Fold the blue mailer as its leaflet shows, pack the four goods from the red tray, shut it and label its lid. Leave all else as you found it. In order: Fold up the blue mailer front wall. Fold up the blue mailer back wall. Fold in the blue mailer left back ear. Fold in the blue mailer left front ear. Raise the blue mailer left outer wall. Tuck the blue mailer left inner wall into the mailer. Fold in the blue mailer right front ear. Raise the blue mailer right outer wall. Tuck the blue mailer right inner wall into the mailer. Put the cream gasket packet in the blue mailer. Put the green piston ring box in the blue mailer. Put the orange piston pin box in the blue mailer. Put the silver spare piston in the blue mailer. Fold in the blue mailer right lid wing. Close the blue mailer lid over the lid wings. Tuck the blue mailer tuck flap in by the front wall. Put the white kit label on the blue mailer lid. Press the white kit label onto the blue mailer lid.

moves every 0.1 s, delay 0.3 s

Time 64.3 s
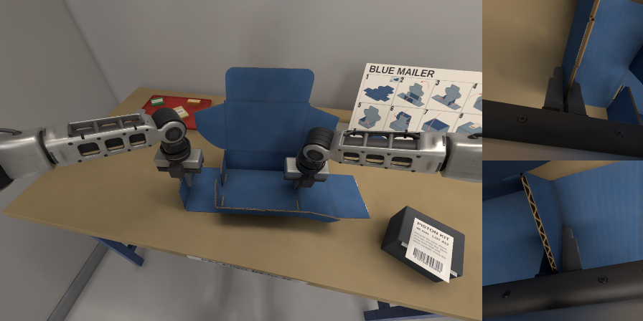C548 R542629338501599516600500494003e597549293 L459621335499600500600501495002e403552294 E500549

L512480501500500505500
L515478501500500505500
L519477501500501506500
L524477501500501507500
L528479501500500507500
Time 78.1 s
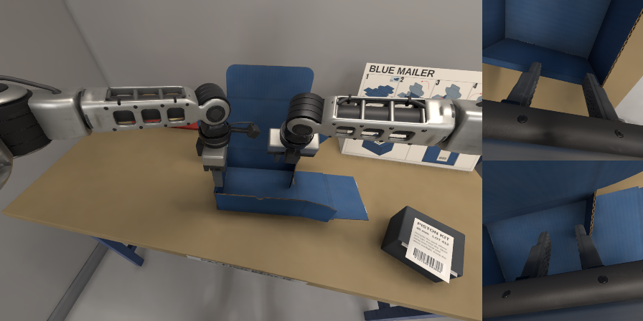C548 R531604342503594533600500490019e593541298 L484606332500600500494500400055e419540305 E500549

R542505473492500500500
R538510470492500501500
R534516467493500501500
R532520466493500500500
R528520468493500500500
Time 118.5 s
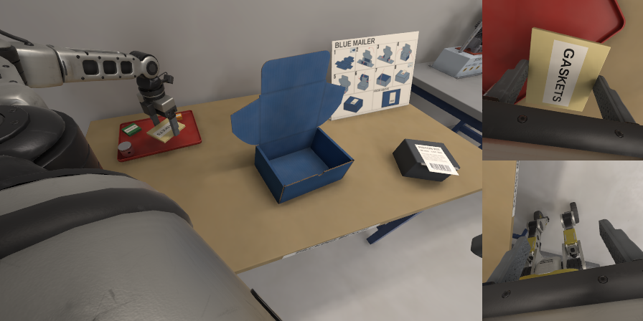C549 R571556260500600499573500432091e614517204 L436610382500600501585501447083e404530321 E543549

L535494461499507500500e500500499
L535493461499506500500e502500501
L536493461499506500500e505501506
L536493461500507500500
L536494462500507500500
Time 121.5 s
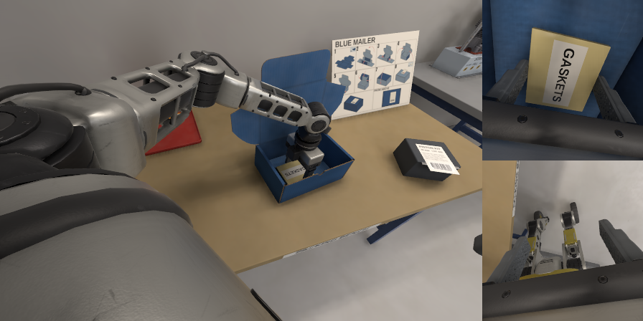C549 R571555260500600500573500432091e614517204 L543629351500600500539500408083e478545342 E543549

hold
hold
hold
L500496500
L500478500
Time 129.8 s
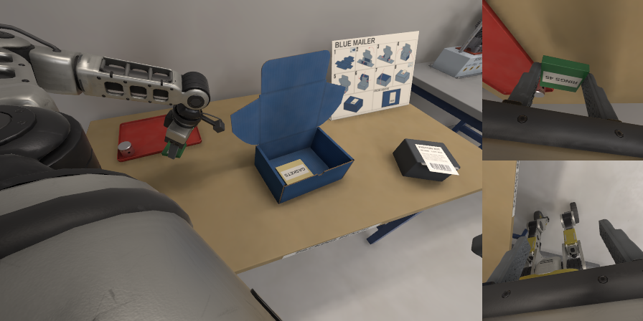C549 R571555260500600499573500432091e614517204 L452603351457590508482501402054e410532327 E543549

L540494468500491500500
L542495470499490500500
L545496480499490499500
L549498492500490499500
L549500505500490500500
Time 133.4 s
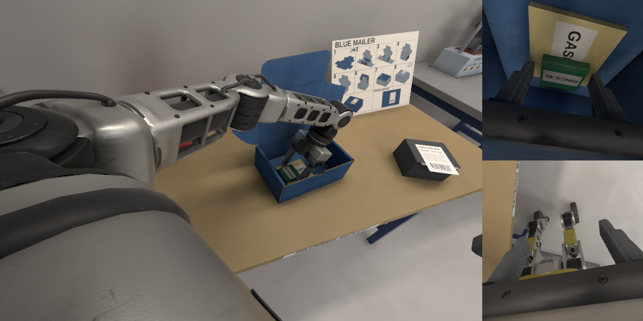C549 R571555260500600500573500432091e614517204 L538626348460590483539500408071e498551331 E543549

L493449497500501500503
L479461491500506501500e471477517
L465474485499511501500e460482517
L456487481499514501500e455488515
Re500498499 L452496479499515500503
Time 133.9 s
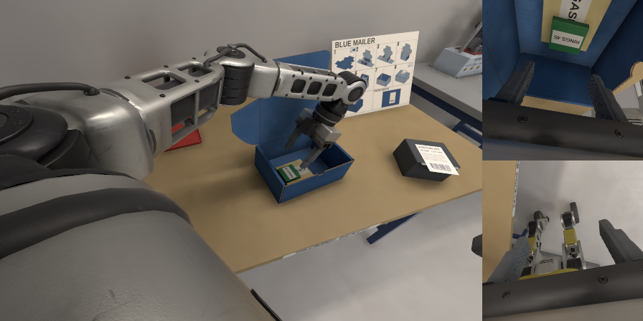C549 R571555260500600500573500432091e614517204 L537604348460590484539500408074e491540338 E543549

L451501477499515501500
L451500478500514501500
L451501478499514501500
L451501480499515500503
L450502486499516501500
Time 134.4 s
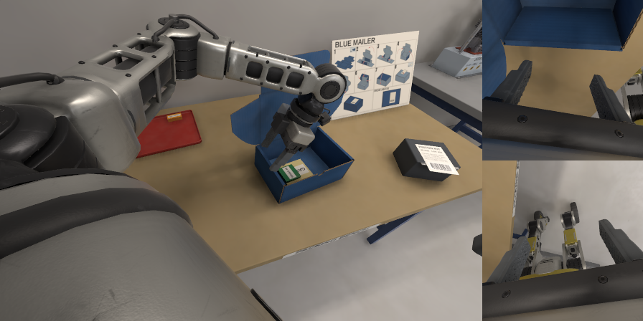C549 R572555260500600500573500432091e614517204 L514597338457590494514500401077e467533345 E543549

L451502496499517501500
L457503515500517501500
L463504533500517501500
L468505543500516501500
L471505546500515500500
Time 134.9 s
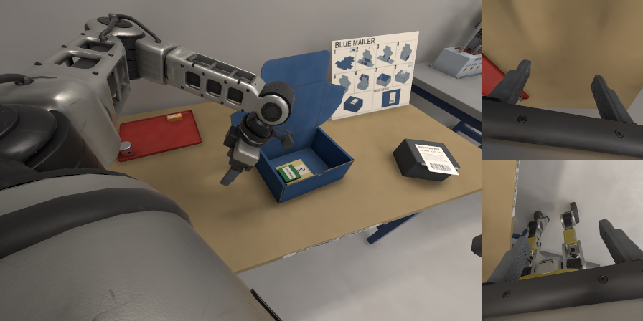C549 R571555260500600500573500432091e614517204 L487597330457590507485500401080e442533344 E543549

L472504547500515500500
L473504547500515500500
L473505547500515500500
L473505548501515500500
L473504548501515500500
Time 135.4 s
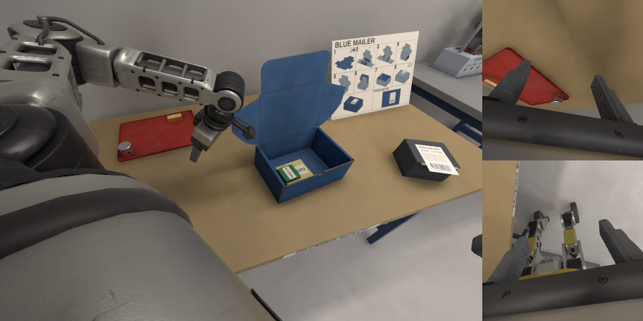C549 R571555260500600500573500432091e614517204 L469600352461590519456500410080e421532335 E543549

L473504547500515500500
L474504547500515500500
L474504548501515500500
L474504548501515500500
L473505547501515499500
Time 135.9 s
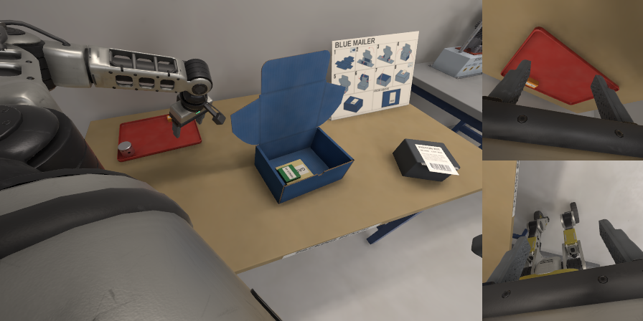C549 R571555260500600500573500432091e614517204 L454602377468590529432499426080e411531328 E543549

L474505547501515499500
L475504547501515500500
L477503544501514500500
Re500500499 L480503539501512499500e516500512
L485503529500509499500
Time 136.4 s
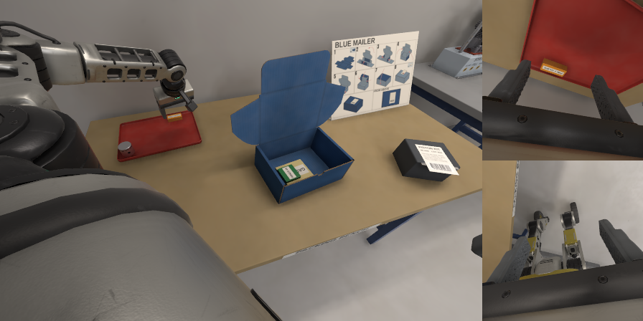C549 R571555260500600500573500432091e614517204 L438605403477590537414500448080e411531328 E543549

L491500521501506500500
L496501510
hold
hold
hold
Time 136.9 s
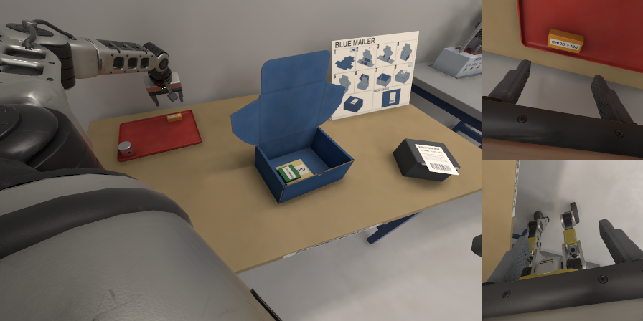C549 R571555260500600500573500432091e614516204 L428606421485590541406500467080e418532333 E543549

hold
L501521499
L501542499500498500500
L499545503
L497536508
L497525508
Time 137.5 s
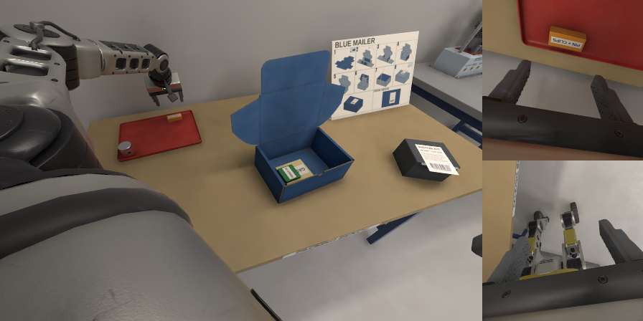C549 R571555260500600500573500432091e614516204 L428609422485590542406500467080e419533334 E543549

L498516506
L499508503
hold
hold
hold
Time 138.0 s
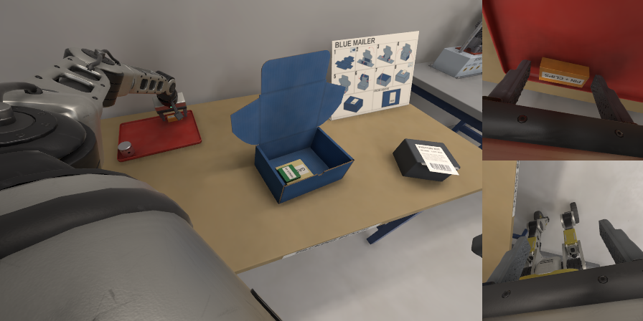C549 R571555260500600500573500432091e614516204 L427627425485590541406500465080e431543339 E543549

L499500500
L499500500500500500475
hold
hold
hold
L500498500
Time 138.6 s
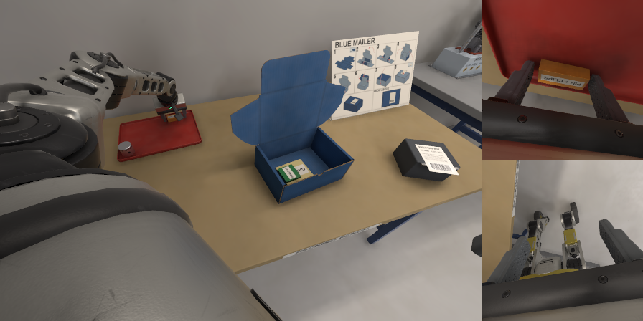C549 R571555260500600500573500432091e614516204 L427628425485590541406500465059e431544339 E543549

L500488501500500500495
L501476499
L505466491500497500500
L511463481500494499500
L518473469499491499500
L523486460499488500500
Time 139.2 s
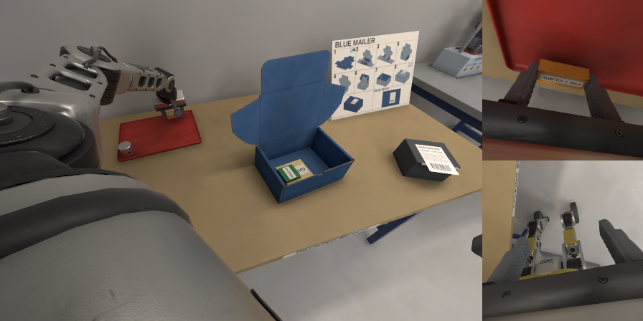C549 R571555260500600499573500432091e614516204 L427623425484590541406500465059e428541338 E543549

L525492457500486500500
L526493455500485500500
L526494454499485500500
L526494455499486500500
L526494455499486500500
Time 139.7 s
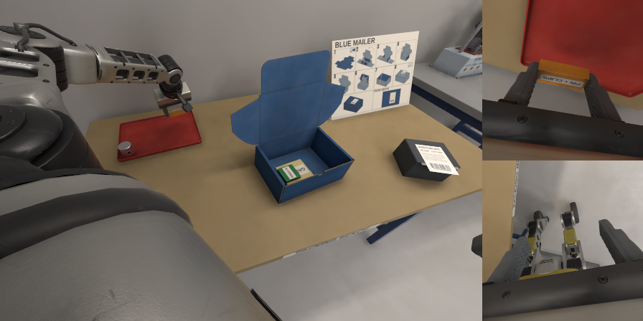C549 R571555260500600499573500432091e614516204 L437610408478590538414500449059e414532330 E543549

L526494454499486500500
L527494454499486500500
Re500500499 L527494454499485500500e511497509
L527495453499485500500
L527494454499486501500
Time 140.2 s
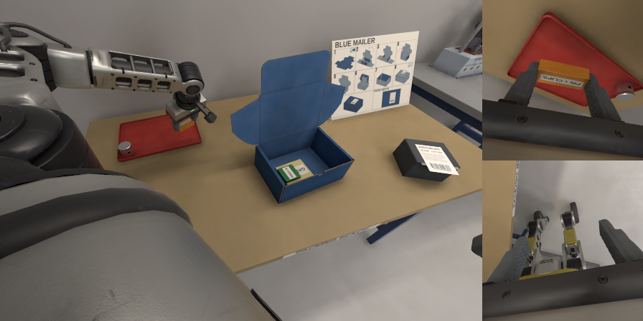C549 R571555260500600499573500432091e614516204 L451606383469590531431501428059e412532329 E543549

L526494453498486501500
L527494453499486500500
L527494453499486500500
L527494454499486500500
L528494454499485500500e534498516
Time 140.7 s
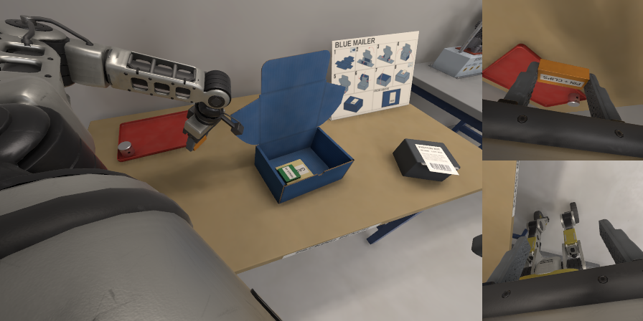C549 R571555260500600499573500432091e614516204 L466602358461590521453501412059e419531334 E543549

L530494457499485500500e538498515
L537495469499484500500
L544497482499483500500
L548500499499484500500
L548501513499485500500
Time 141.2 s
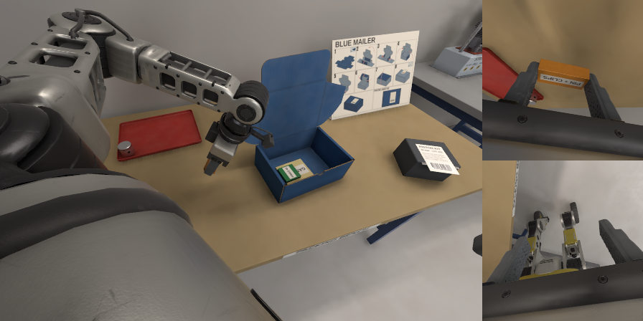C549 R571555260500600499573500432091e614516204 L481598333458590511478501402059e436530342 E543549

L548502520499486499500
L548502521500486499500
L547502521500486499500
L547502522500487500500e544503493
L547504522501486500500e546503489
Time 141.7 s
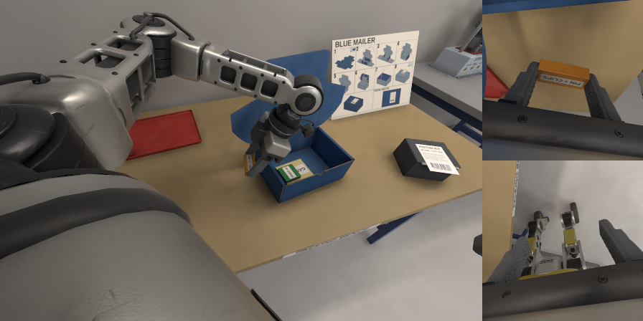C549 R571555260500600500573500432091e614516204 L506598334456590496508500400059e461533346 E543549

L545509520501486499500e545508485
L535524516501490499500e539515483
L523539511501495499500e532521483
L512544506
L504541503
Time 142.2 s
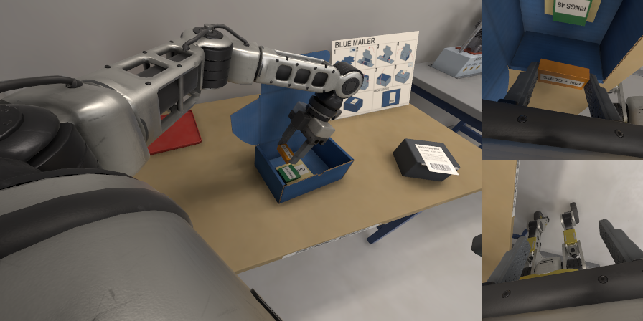C549 R571556260500600499573500432091e614517204 L532601346459590484535499406059e485537341 E543549

L500532501500500500500
L499520501
L500510501
hold
hold
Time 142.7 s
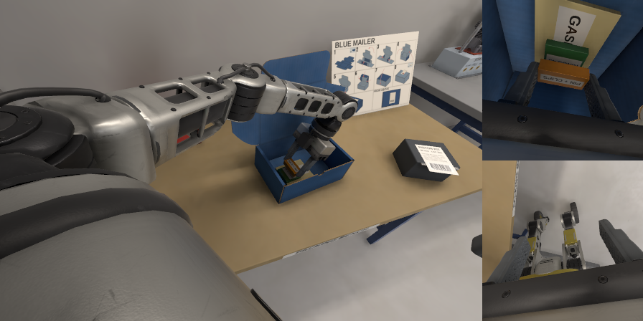C549 R572555260500600500573500432091e614516204 L538621348460590482540500408059e497548333 E543549

hold
L500500500500500500517
hold
hold
hold
L500488500
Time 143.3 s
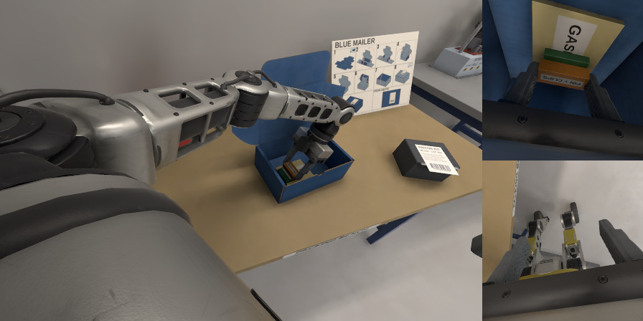C549 R571556260500600499573500432091e614516204 L538623349460590482539500408064e498549332 E543549

L500466500
L497451499e484471516
L493449497
L483459492501500499497
L470474486501499498500
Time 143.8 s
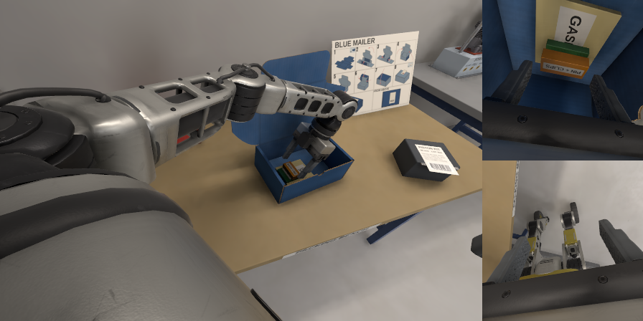C549 R571556260500600499573500432091e614516204 L538616349460590482539500408076e496546334 E543549

L460487481501498497500
L456495478501497497500e446494512
L454499477501498497495e446494508
L453501477501498497500
L453501477501498497500
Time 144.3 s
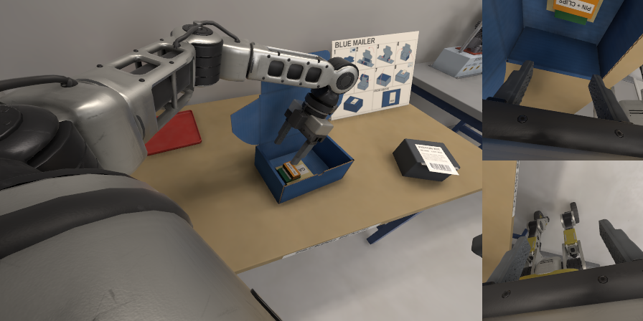C549 R572555260500600500573500432091e614516204 L526598343463592484540501408073e476535344 E543549

L454500477501498497500
L453502479501498497496
L451502485501498497500e445497485
L450502494502498496500e444494479
L451503505502498496500
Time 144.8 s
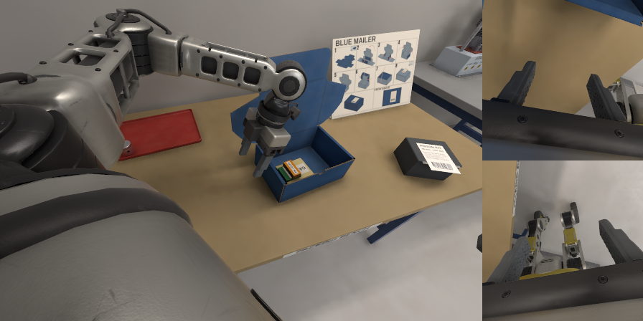C549 R571554260500600500573500432091e614516204 L501596330470595487544501410068e447531345 E543549

L452503514501498497500
L453503520501498497500
L454503523502498497500
L454503523502498497500
L454503523502498497500
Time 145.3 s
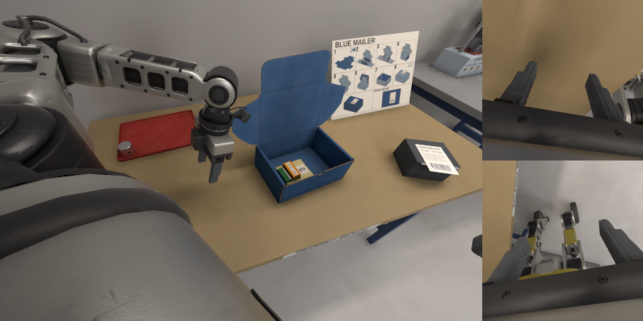C549 R572555260500600499573500432091e614516204 L474598330478597489547501412064e416531332 E543549

L454503523503498497500
L454503523503498497500
L454503523502498497500e483499472
L454502523502499497500e488501476
L455503523502499497500e491501481
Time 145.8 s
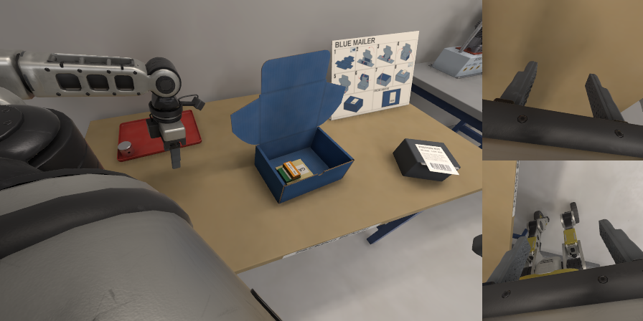C549 R572555260500600500573500432091e614516204 L448600342485599492551501414064e396529311 E543549

L455503523502498497500e493501485
L454503523502498496500e496501489
L454503523503498497500e497501493
L454502523503498497500e499502498
L456502523502499497500e502503501
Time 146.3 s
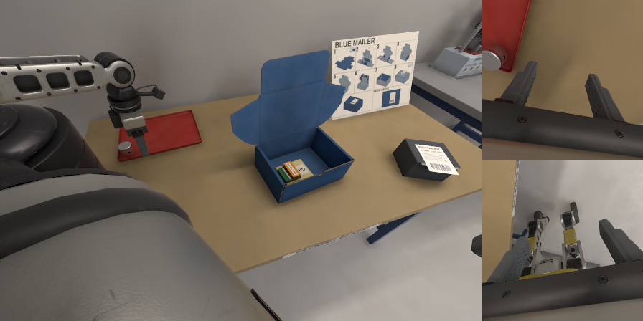C549 R571555260500600500573500432091e614516204 L423602355492600495554500416064e390529299 E543549

L460502521502499497500e503504507
L467502517502499498500
L477502512502499499500
L487501507
L495500504
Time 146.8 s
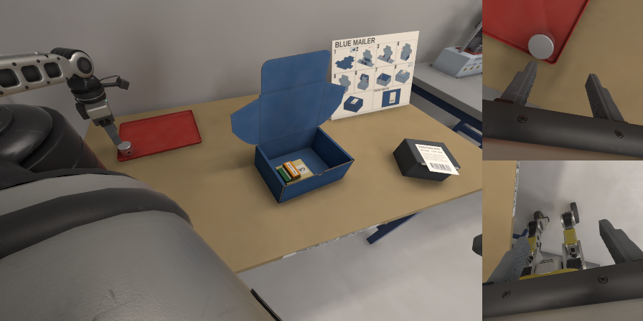C549 R571555260500600500573500432091e614516204 L398603367499600498556499417064e390531299 E543549

L499500501500500500500
hold
hold
L507519506
L512538511
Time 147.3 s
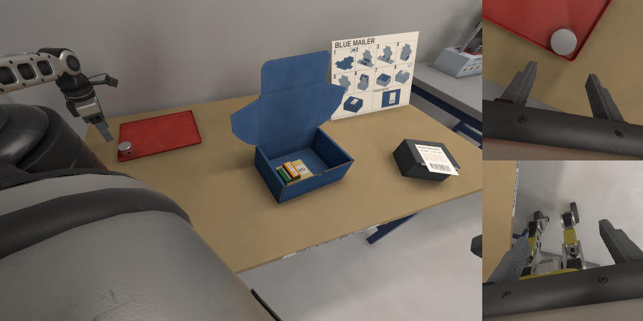C549 R571556260500600499573500432091e614517204 L391604371500600500557500418064e391531301 E543549

L511541510
L506536505
L502526501
L500517500
L499508500
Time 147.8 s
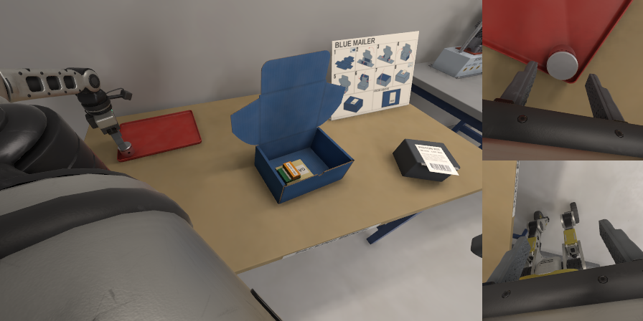C549 R571556260500600499573500432091e614516203 L395618374500600500557500418064e394532308 E543549

hold
L500500500
hold
L500500500500500500474
hold
hold
